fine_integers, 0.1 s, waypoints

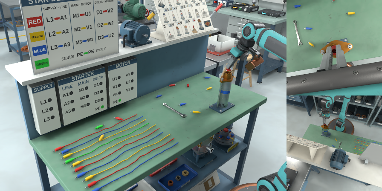R 497 -77 256, 43 2 -90, 7 -100 0, 11. Base. Camera -304 1097 811, 70 -53 -48, -60 -80 2
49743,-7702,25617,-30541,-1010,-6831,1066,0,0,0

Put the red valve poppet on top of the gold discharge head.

49701,-7607,25481,-30518,-962,-6682,664,31,27,0
